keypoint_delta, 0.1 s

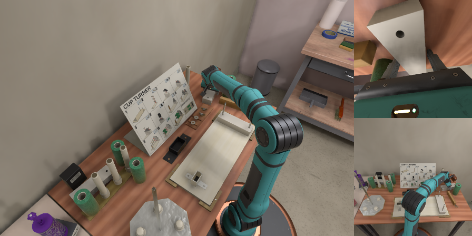R 232 926 1028, 17 90 40, -92 0 40, 71. Base. Camera 948, 1 76 65, 100 -2 0

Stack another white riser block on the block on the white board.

R500503500500501499500501499
